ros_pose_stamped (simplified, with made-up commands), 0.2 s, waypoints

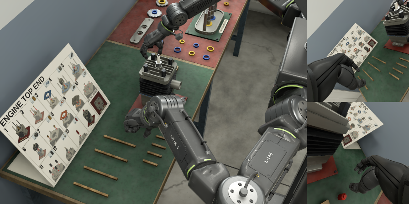R 614 -192 935, 0 0 -100, 83 56 0, 33, tips 13 16 104, 20 62 105, 5 62 105, -8 34 56, -18 33 50. L 453 287 1071, 0 0 -100, -96 26 0, 14, tips 13 -20 105, 13 -58 106, 5 -36 62, -8 -34 56, -18 -33 50. Base. Camera 150 930 1954, 26 -63 -73, -92 -38 1
right_pose: {position: {x: 0.6143, y: -0.1923, z: 0.9350}, orientation: {x: -0.469, y: -0.883, z: -0.002, w: 0.001}}
right_gripper: {position: 0.0333}
right_thumb: {thumb_x: 0.0125, thumb_y: 0.0162, thumb_z: 0.1043}
right_index: {index_x: 0.0204, index_y: 0.0620, index_z: 0.1051}
right_middle: {middle_x: 0.0053, middle_y: 0.0621, middle_z: 0.1050}
right_ring: {ring_x: -0.0083, ring_y: 0.0337, ring_z: 0.0557}
right_little: {little_x: -0.0179, little_y: 0.0325, little_z: 0.0498}
left_pose: {position: {x: 0.4532, y: 0.2872, z: 1.0714}, orientation: {x: 0.607, y: -0.795, z: 0.000, w: 0.001}}
left_gripper: {position: 0.0142}
left_thumb: {thumb_x: 0.0129, thumb_y: -0.0205, thumb_z: 0.1046}
left_index: {index_x: 0.0129, index_y: -0.0581, index_z: 0.1057}
left_middle: {middle_x: 0.0052, middle_y: -0.0365, middle_z: 0.0619}
left_ring: {ring_x: -0.0084, ring_y: -0.0340, ring_z: 0.0557}
left_little: {little_x: -0.0176, little_y: -0.0332, little_z: 0.0502}
base: {forward: 0.0000, left: 0.0000, turn_left: 0.000}

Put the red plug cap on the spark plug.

right_pose: {position: {x: 0.6145, y: -0.2340, z: 0.8852}, orientation: {x: -0.496, y: -0.868, z: 0.001, w: -0.002}}
right_gripper: {position: 0.0336}
right_thumb: {thumb_x: 0.0127, thumb_y: 0.0161, thumb_z: 0.1043}
right_index: {index_x: 0.0204, index_y: 0.0621, index_z: 0.1051}
right_middle: {middle_x: 0.0053, middle_y: 0.0622, middle_z: 0.1049}
right_ring: {ring_x: -0.0083, ring_y: 0.0338, ring_z: 0.0552}
right_little: {little_x: -0.0174, little_y: 0.0325, little_z: 0.0490}
left_pose: {position: {x: 0.4530, y: 0.2871, z: 1.0717}, orientation: {x: 0.607, y: -0.794, z: 0.000, w: 0.000}}
left_gripper: {position: 0.0141}
left_thumb: {thumb_x: 0.0133, thumb_y: -0.0207, thumb_z: 0.1046}
left_index: {index_x: 0.0128, index_y: -0.0579, index_z: 0.1057}
left_middle: {middle_x: 0.0051, middle_y: -0.0358, middle_z: 0.0615}
left_ring: {ring_x: -0.0084, ring_y: -0.0340, ring_z: 0.0551}
left_little: {little_x: -0.0174, little_y: -0.0332, little_z: 0.0503}
base: {forward: 0.0000, left: -0.0001, turn_left: 0.000}
